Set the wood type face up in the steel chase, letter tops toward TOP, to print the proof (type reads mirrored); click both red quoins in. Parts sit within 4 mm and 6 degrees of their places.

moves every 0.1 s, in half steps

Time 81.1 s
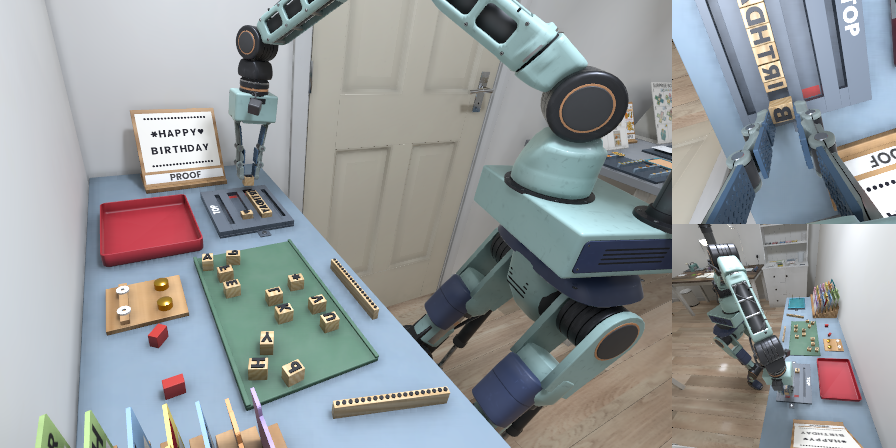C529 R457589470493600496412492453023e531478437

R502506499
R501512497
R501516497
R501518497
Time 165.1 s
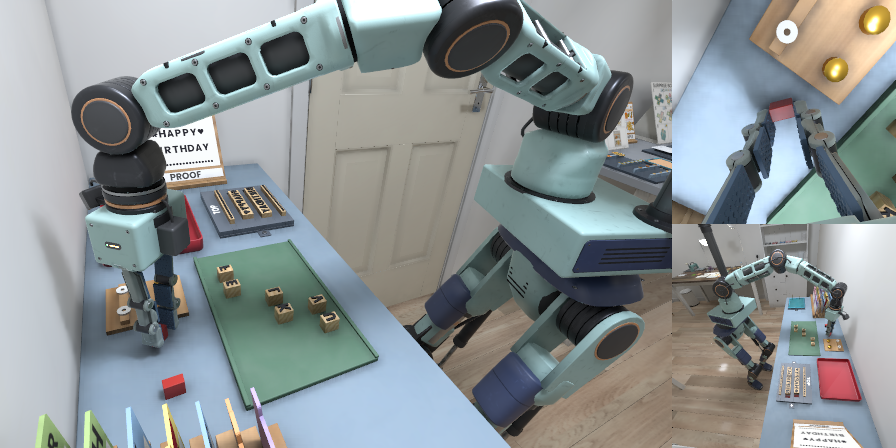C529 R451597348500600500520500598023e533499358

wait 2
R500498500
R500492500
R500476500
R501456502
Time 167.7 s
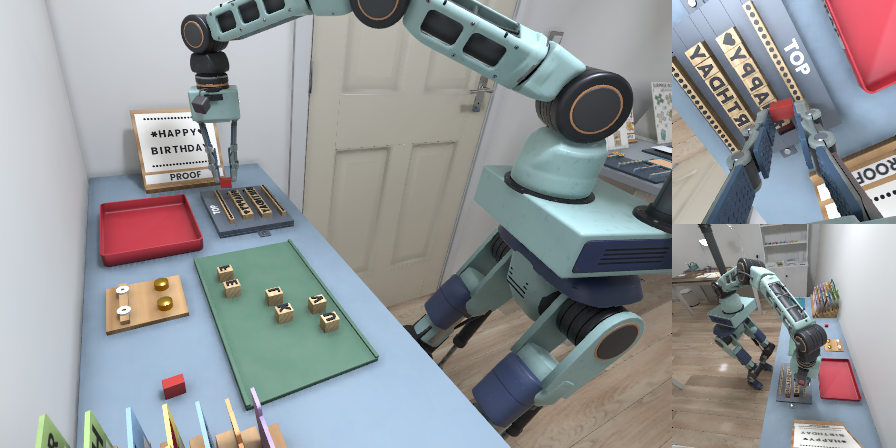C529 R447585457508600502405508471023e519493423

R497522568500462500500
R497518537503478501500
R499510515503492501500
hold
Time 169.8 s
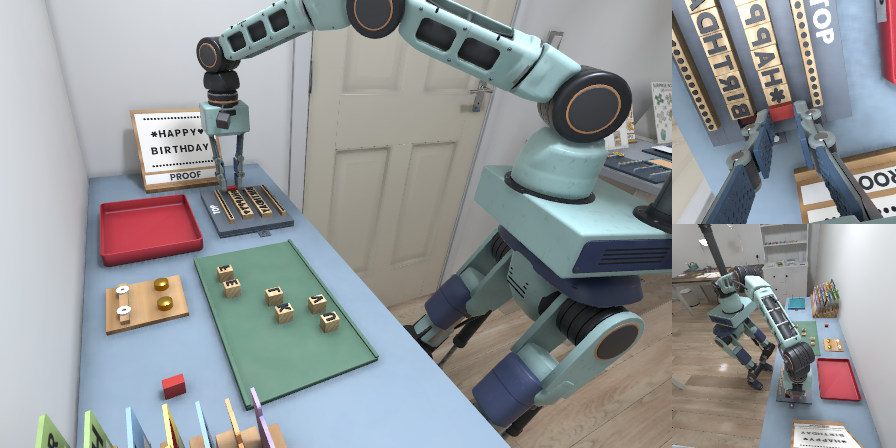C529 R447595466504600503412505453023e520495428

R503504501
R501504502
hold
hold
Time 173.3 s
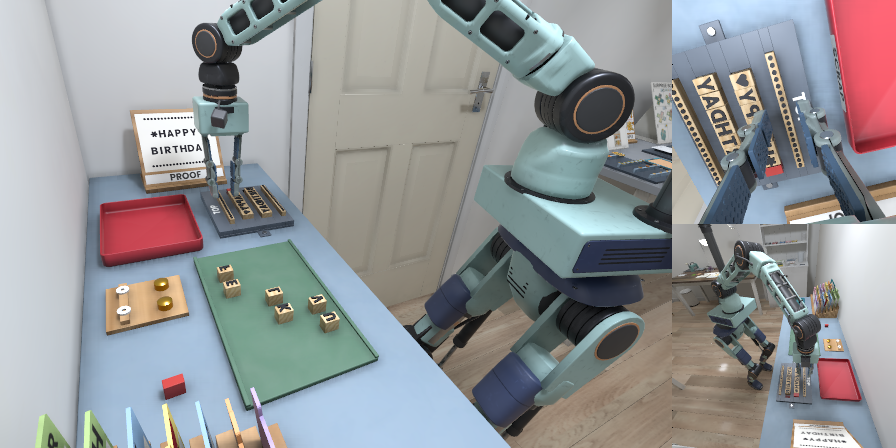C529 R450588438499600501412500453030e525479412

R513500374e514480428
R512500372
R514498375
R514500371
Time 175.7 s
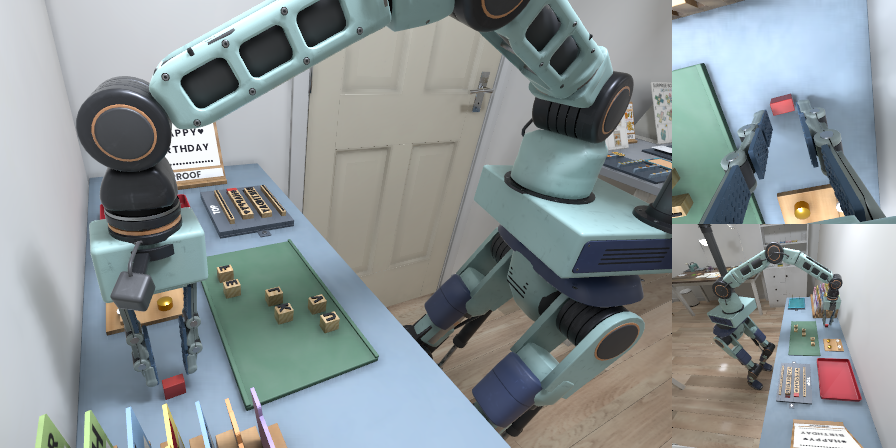C529 R461595331500600500414500450030e536489360

R498516501
R498512501
hold
R500502500
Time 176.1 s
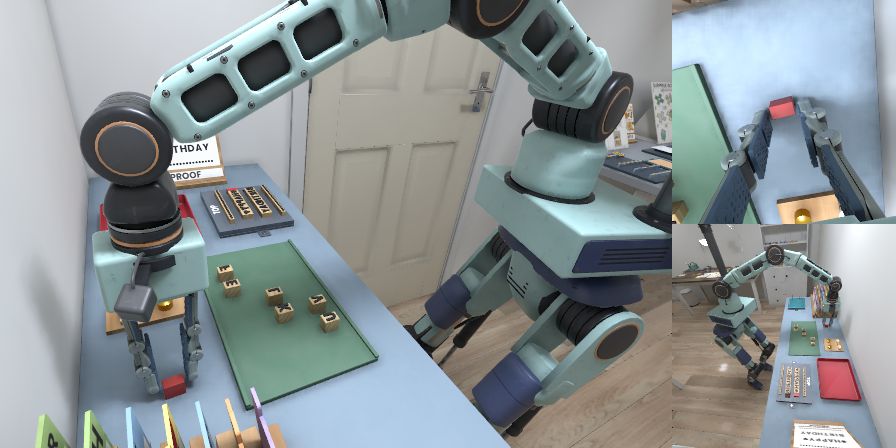C529 R461598331500600500414500450030e535491360

hold
hold
R500500500500500500483
hold
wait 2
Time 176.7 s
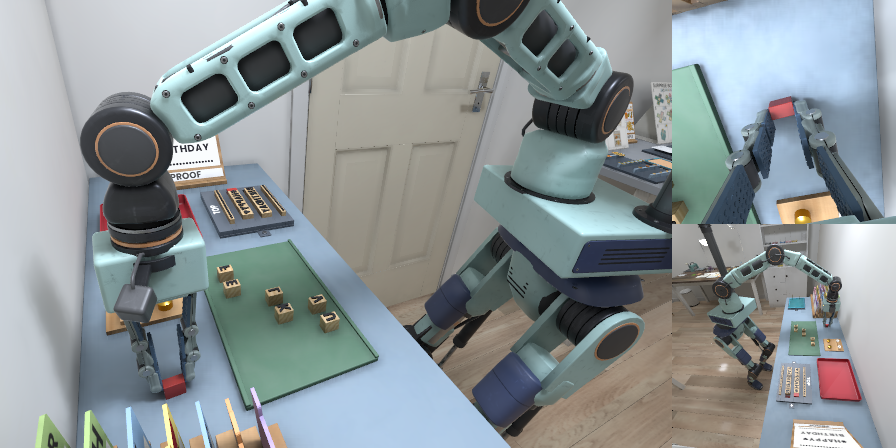C529 R461598331500600500414500450023e535491360

hold
hold
hold
hold
R500496500
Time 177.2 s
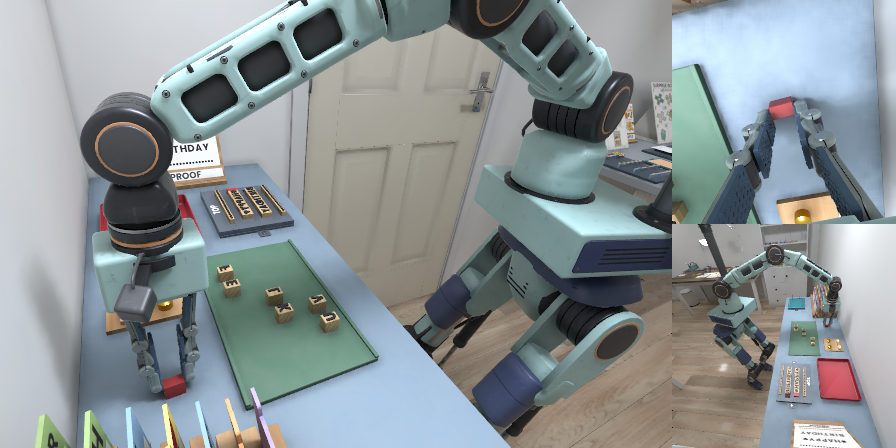C529 R461598331500600500414500450023e535491360

R500490500
R500476500
R501456502
R500448513
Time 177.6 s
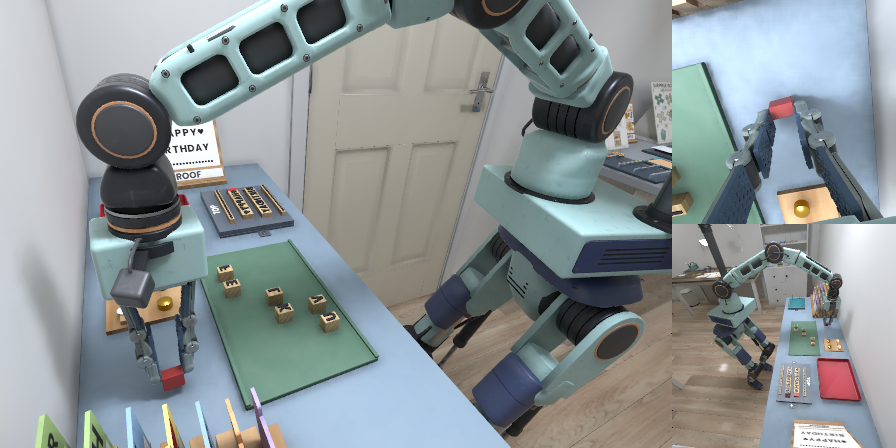C529 R461592331500600500414500450023e536487361

R499450528
R496466558
R493484589500500500500e502462533
R495496611e501460542
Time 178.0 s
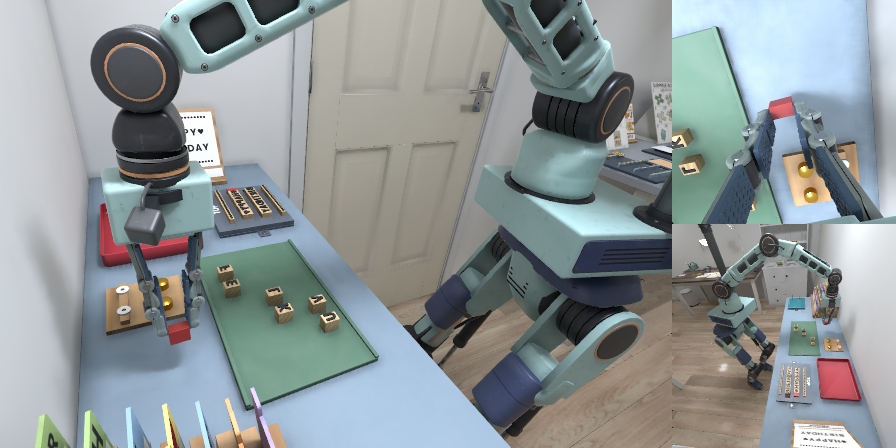C529 R460585340500600500414499450023e537479367

R494498622501502502500e498460551
R492498629499502503500e495466556
R492500629
R492500629501500502500
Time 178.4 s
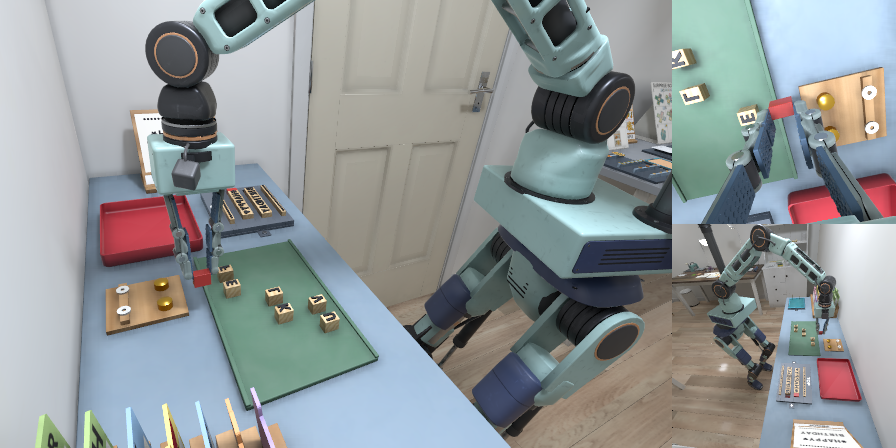C529 R459585371498600498413498451023e536471379

R493500631501500502500
R492500629501502502500
R492500629501502502500e490492558
R492500629499502503500e490496558
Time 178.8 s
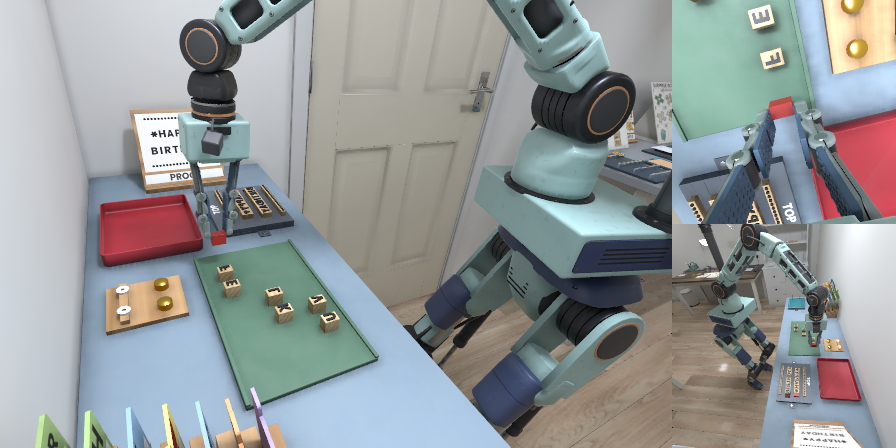C529 R458585400497600498413496451023e534468393

R493500631e487500563
R491500633499500503500e488504567
R492500629
R493500626501502504500
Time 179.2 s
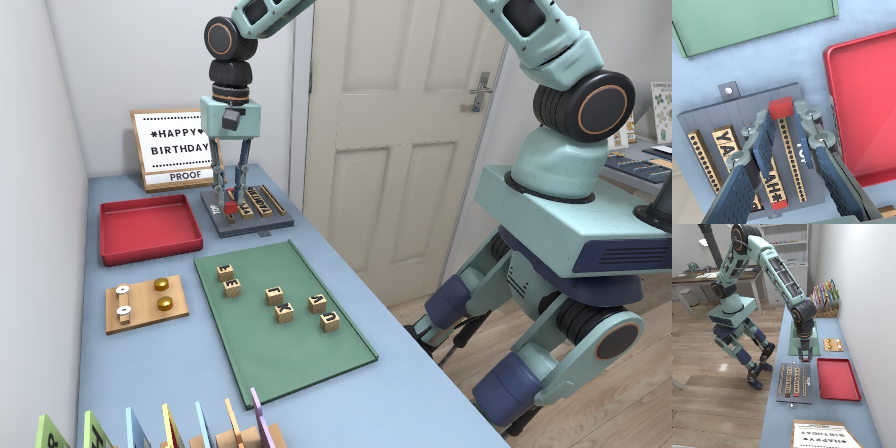C529 R457585429496600497413495451023e531469408

R492500629501502504500
R492500629499502503500
R492502629e489532569
R495508618e490536560
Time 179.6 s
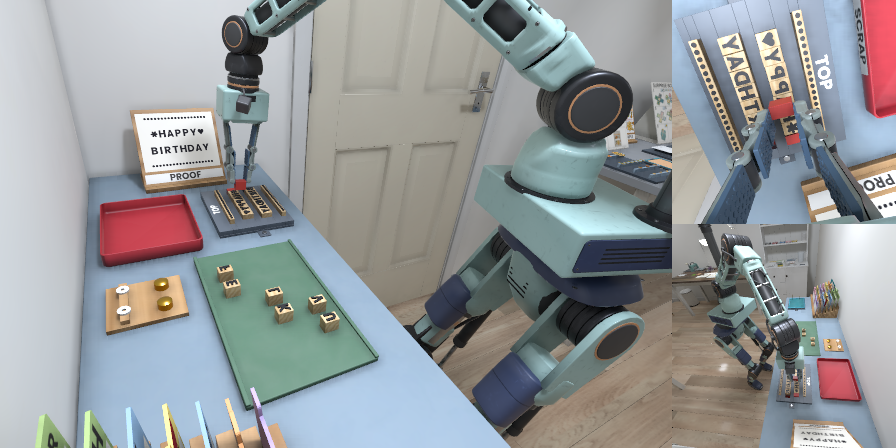C529 R455585458494600496412493453023e529475424

R495516599501500504500e490536554
R497520573
R499516540501502502500
R499508515
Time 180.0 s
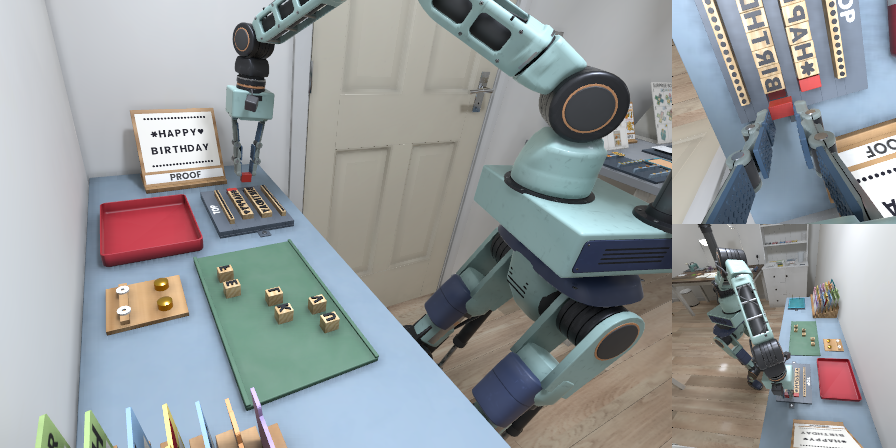C529 R455588474493600496412492453023e527482434

R499504503
hold
R500500500
hold
R501502497
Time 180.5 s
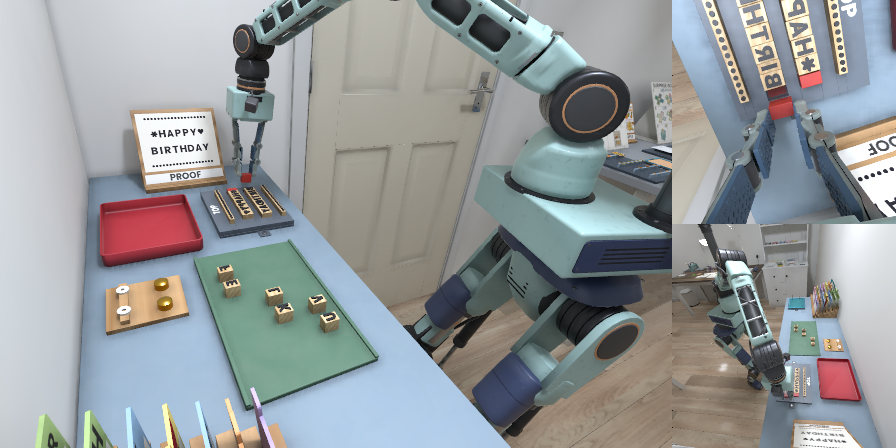C529 R455589474493600496412492453023e527482434

R504510494498498501500
R506514492
R504514494
R503512495
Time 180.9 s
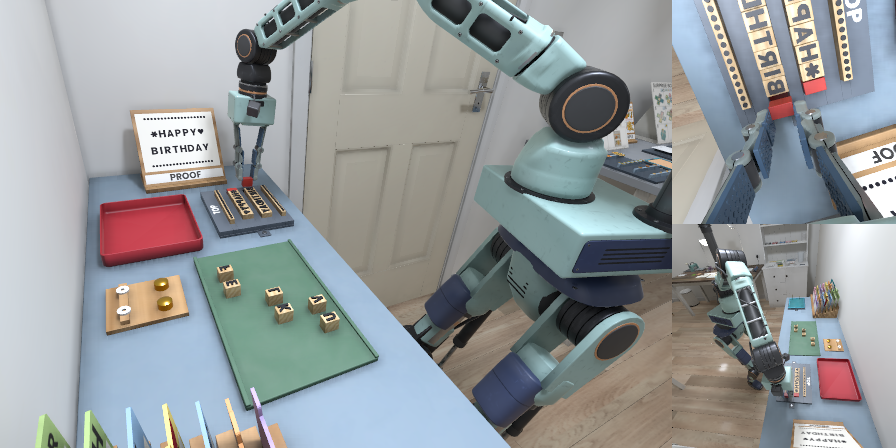C529 R456591473492600495412491453023e527482434

R503512495
R501510496
R501508497
R502506499
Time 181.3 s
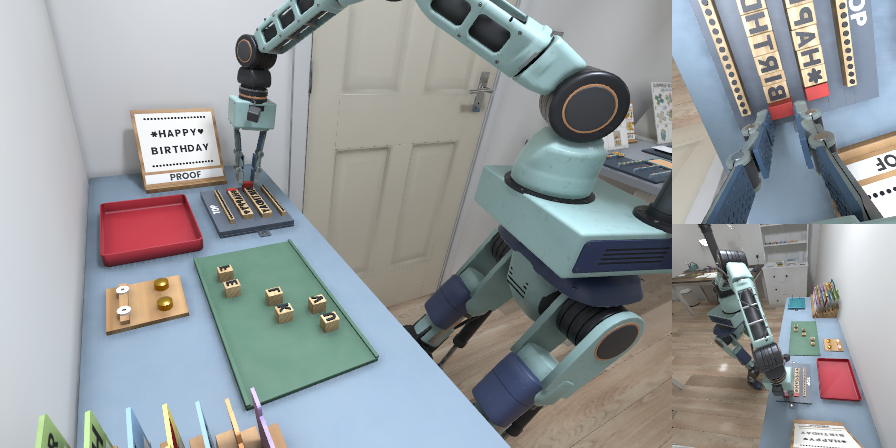C529 R456593472492600495412491452023e527483434

R503504501
R503504501501500497500
R500504500504500492500
R498506501505500490500
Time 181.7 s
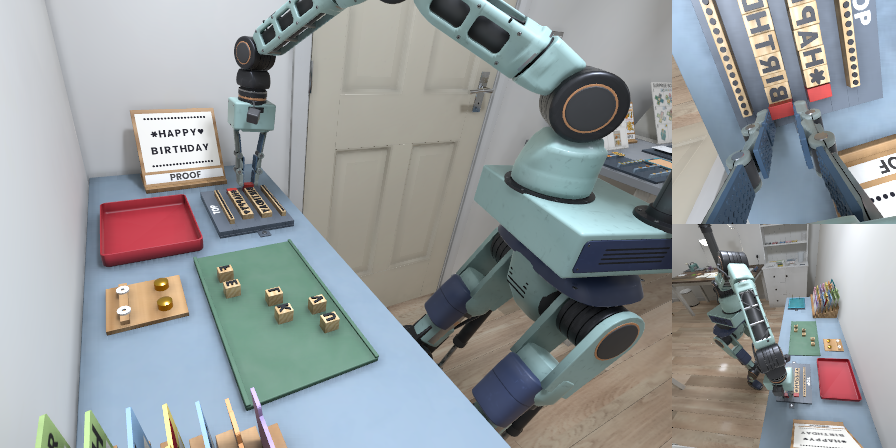C529 R456594472495600497412494452023e526484433

R497508499505500490500
R498506501504500492500
R498506501
R499504503
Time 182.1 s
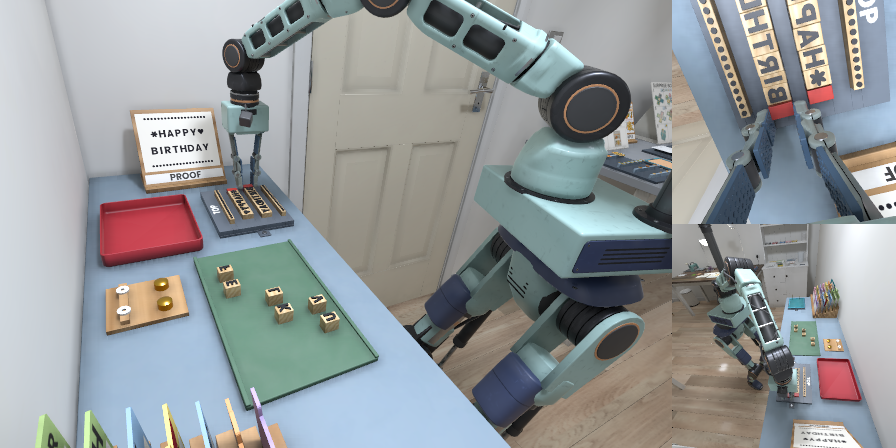C529 R456595472501600499412500452023e523488432

hold
hold
R500502500
R500506500
R500510500
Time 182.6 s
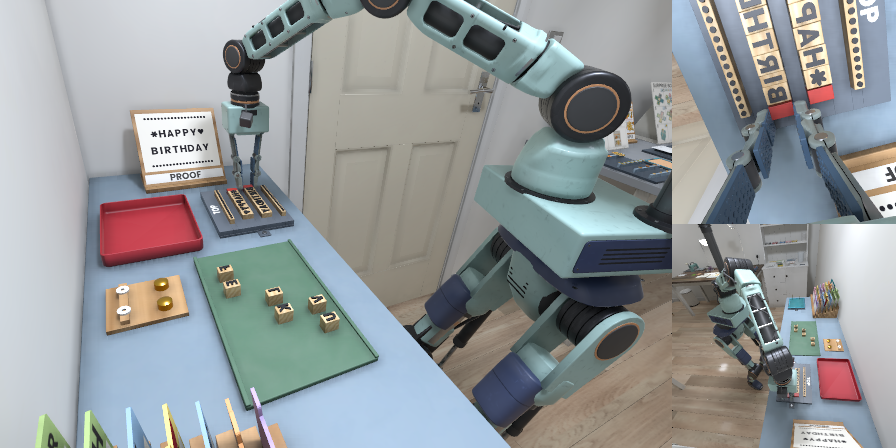C529 R456596472500600499412500452023e523489432

R500514500
R500518500
R500522500
hold
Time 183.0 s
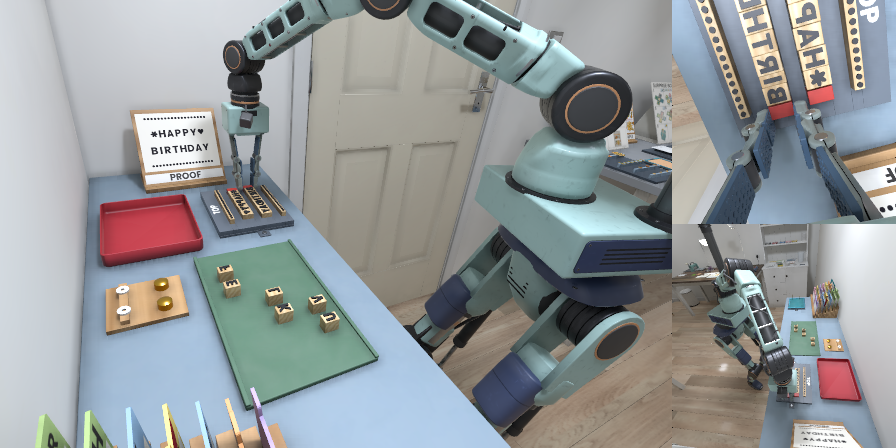C529 R456596472500600499412500452023e523489432

hold
R500514500
R500508500
R500502500
R500498500
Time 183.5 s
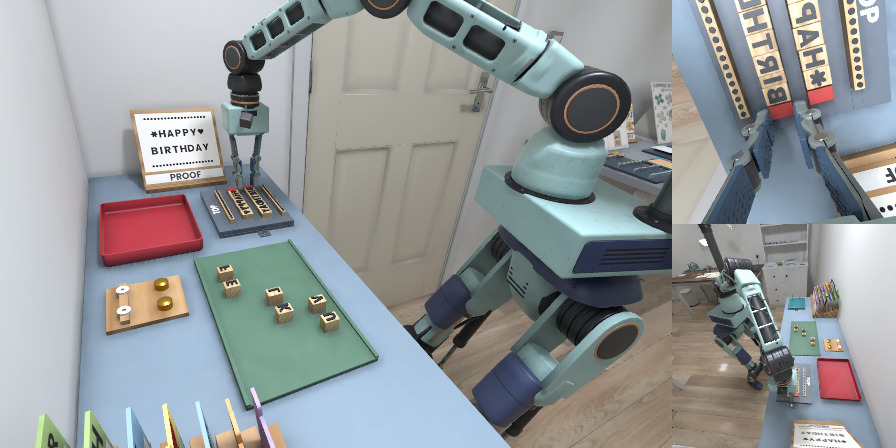C529 R456596472500600499412500452023e523489432

R500496500
hold
hold
R501496502500500500510
R501496502500500500507
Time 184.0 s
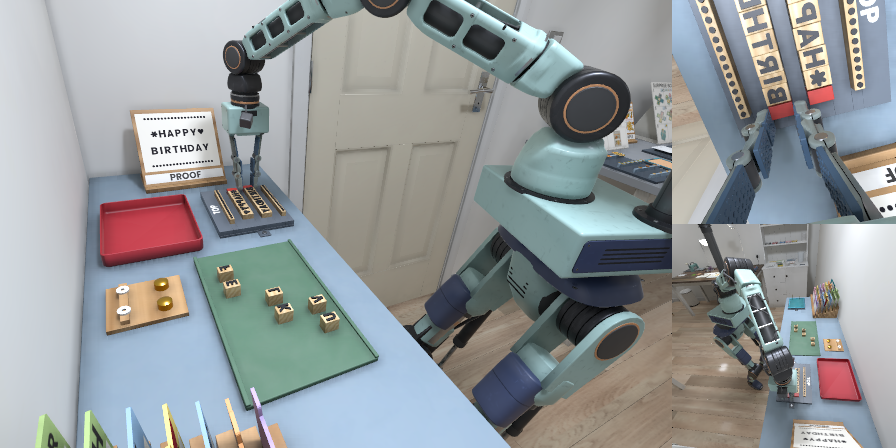C529 R456596472500600499412500452025e523488432

hold
hold
R499498498
R499494498
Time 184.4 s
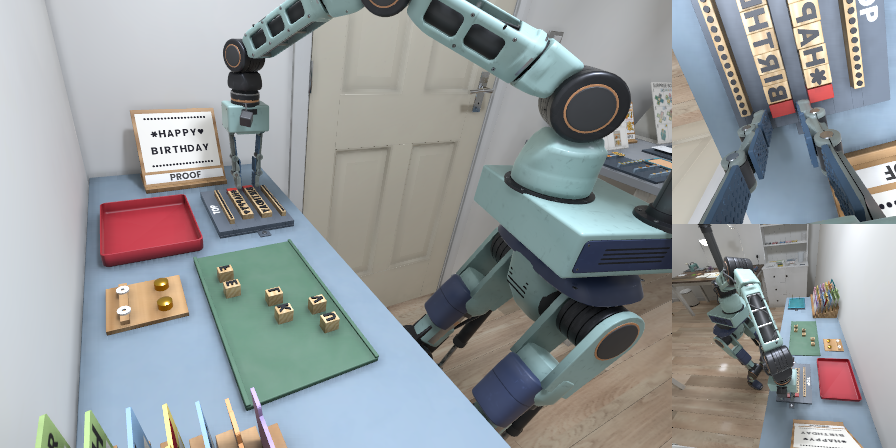C529 R456595472500600499412500452030e524488432

R500480500
R500460500
R504440499
R511424494e518456484
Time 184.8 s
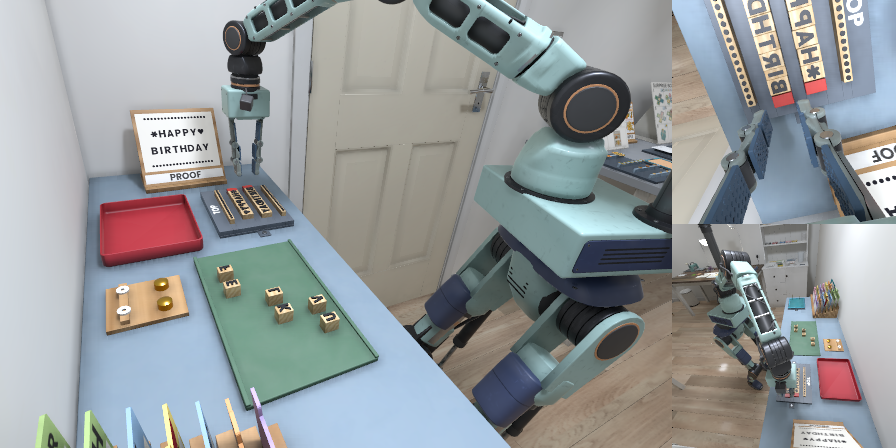C529 R456585472500600499412500452030e526483431

R520418491
R528418489
R532428487
R530442488
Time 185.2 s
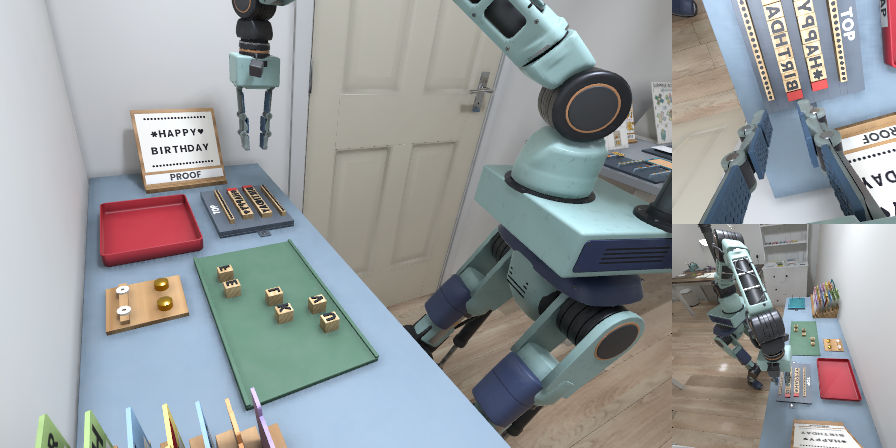C529 R462568469500600499412499452030e532471427

R522462491
R513482496
hold
R500500500502500499500
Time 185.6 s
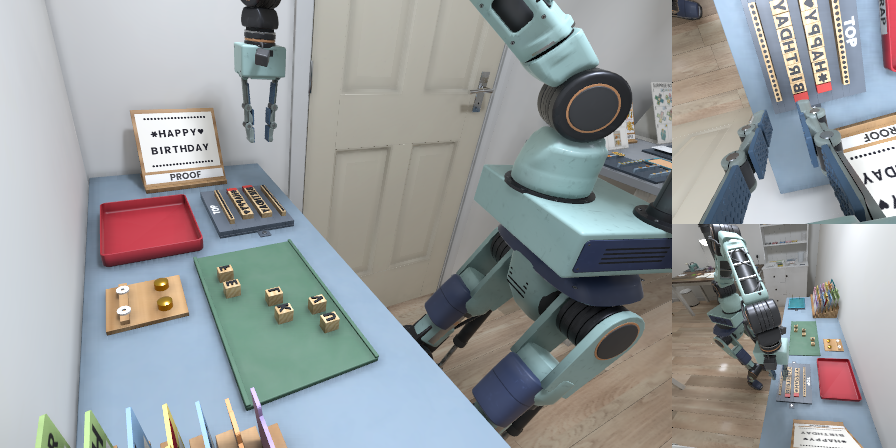C529 R465564469500600499412500453030e536466426

R500500500
R500500500500500500500
R500500500
hold
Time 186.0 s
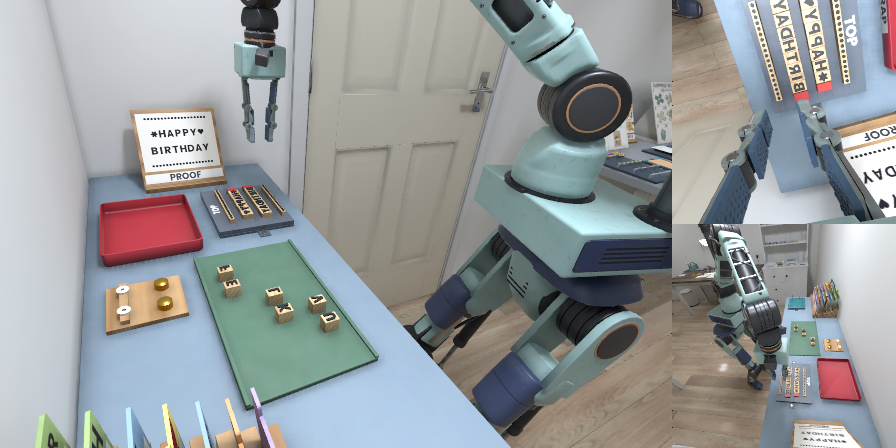C529 R465564469500600500412500453030e536466425

hold
hold
hold
hold
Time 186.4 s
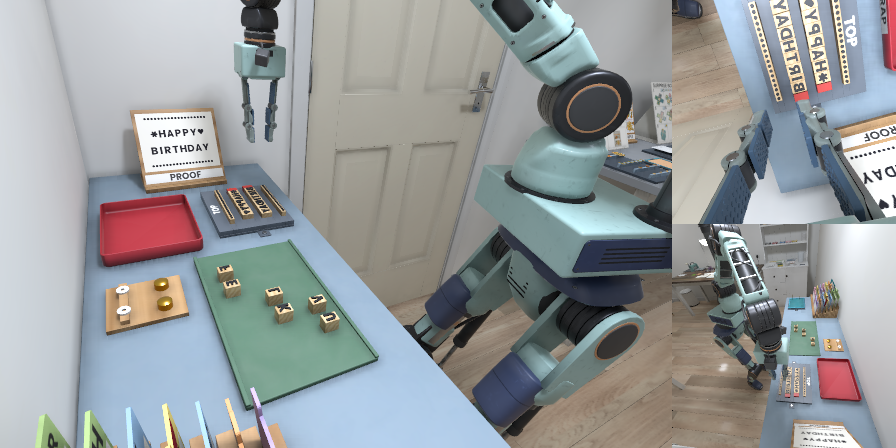C529 R465564468500600500412500453030e536466425

hold
hold
hold
hold
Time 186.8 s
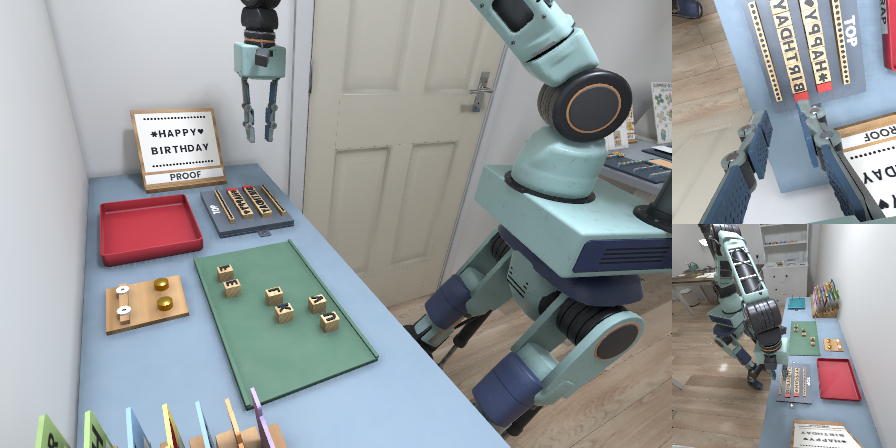C529 R465564468500600500412500453030e536466425

done
